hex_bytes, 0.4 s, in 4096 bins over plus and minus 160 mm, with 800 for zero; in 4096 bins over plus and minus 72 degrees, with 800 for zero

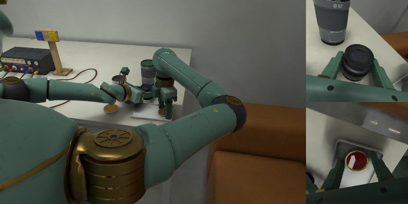R 38 519 678, 0 100 0, 35 0 -94, 57. L -34 510 801, 64 38 67, 73 0 -69, 56. Camera 1319, -1 58 82, 100 1 0

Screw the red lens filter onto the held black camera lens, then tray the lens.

8027FE7AC8067FB8009A584F7FE7DA8008008008DF
